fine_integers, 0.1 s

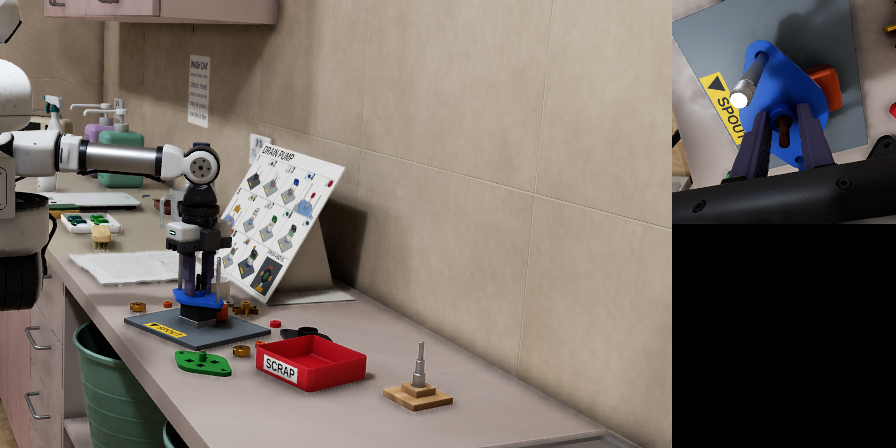R 634 214 990, 1 0 -100, 98 18 1, 24. Base. Camera -60 -1390 1434, 51 84 -18, 86 -51 6
63406,21433,99036,20056,24108,67,2398,0,0,0

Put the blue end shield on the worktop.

63406,21433,99636,20053,24111,59,40,1,0,0
